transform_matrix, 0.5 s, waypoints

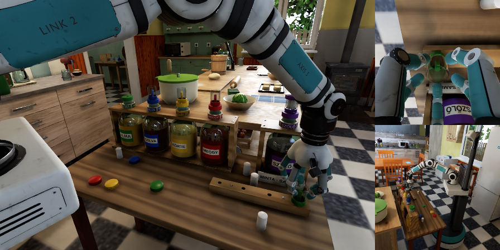R 667 -297 87, 0 0 -100, 56 83 0, 49, tips 0 -32 147, 31 -10 146, 19 27 146, -19 26 146, -30 -10 147. Base. Camera 117 -390 491, 65 65 -40, 69 -72 -3
matrix: -0.830 0.557 -0.004 0.667 0.557 0.830 0.004 -0.297 0.005 0.001 -1.000 0.087; gripper: 0.049; thumb: 0.000 -0.032 0.147; index: 0.031 -0.010 0.146; middle: 0.019 0.027 0.146; ring: -0.019 0.026 0.146; little: -0.030 -0.010 0.147
base: 0.000 0.000 0.000

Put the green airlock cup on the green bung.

matrix: -0.830 0.557 0.002 0.667 0.557 0.830 -0.003 -0.296 -0.003 -0.002 -1.000 0.071; gripper: 0.031; thumb: 0.000 -0.022 0.147; index: 0.024 -0.008 0.146; middle: 0.014 0.019 0.147; ring: -0.014 0.019 0.147; little: -0.021 -0.006 0.147
